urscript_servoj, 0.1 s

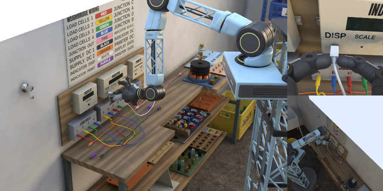R joints 35 73 18 119 7 -86 73, 722 -264 1020, 82 -50 -29, -52 -86 1, 8, tips 0 -18 159, 30 94 176, 0 13 161, -30 94 176. Torso joints 796. Base. Camera 536 1766 2041, 1 -89 -45, -100 -1 1
servoj([0.6038, 1.2804, 0.3134, 2.0717, 0.1188, -1.4988, 1.2739])
rq_move(242)
set_thumb([0.000, -0.018, 0.159])
set_index([0.030, 0.094, 0.176])
set_middle([0.000, 0.013, 0.161])
set_ring([-0.030, 0.094, 0.176])
set_torso([0.796])
set_base([0.000, 0.000, 0.0000])

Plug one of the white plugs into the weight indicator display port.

servoj([0.6026, 1.2809, 0.3131, 2.0707, 0.1211, -1.5003, 1.2718])
rq_move(255)
set_thumb([0.000, -0.002, 0.149])
set_index([0.030, 0.089, 0.178])
set_middle([0.000, -0.011, 0.144])
set_ring([-0.030, 0.089, 0.178])
set_base([0.000, 0.000, -0.0001])
